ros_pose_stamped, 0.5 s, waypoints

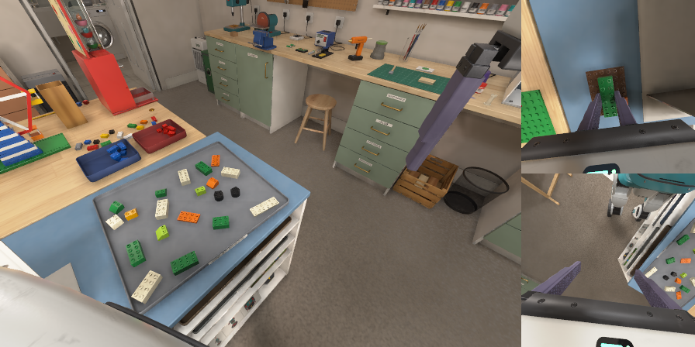R 410 -162 1188, 0 0 -100, 0 100 0, 128. L -64 800 841, 0 0 -100, -42 -91 0, 30. Base. Head 20 45. Camera 146 28 1368, 66 24 -71, 34 -94 0
right_pose: {position: {x: 0.4101, y: -0.1624, z: 1.1882}, orientation: {x: 0.000, y: 1.000, z: 0.000, w: 0.000}}
right_gripper: {position: 0.1280}
left_pose: {position: {x: -0.0639, y: 0.8002, z: 0.8415}, orientation: {x: 0.976, y: -0.216, z: 0.001, w: 0.001}}
left_gripper: {position: 0.0304}
base: {forward: 0.0000, left: 0.0000, turn_left: 0.000}
head: {pan: 0.348, tilt: 0.787}

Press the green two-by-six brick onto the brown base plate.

right_pose: {position: {x: 0.4100, y: -0.1625, z: 1.1881}, orientation: {x: 0.000, y: 1.000, z: 0.000, w: 0.000}}
left_pose: {position: {x: -0.0643, y: 0.7999, z: 0.8269}, orientation: {x: 0.976, y: -0.216, z: 0.001, w: 0.001}}
left_gripper: {position: 0.0000}
base: {forward: -0.0002, left: 0.0000, turn_left: 0.000}
head: {pan: 0.345, tilt: 0.786}
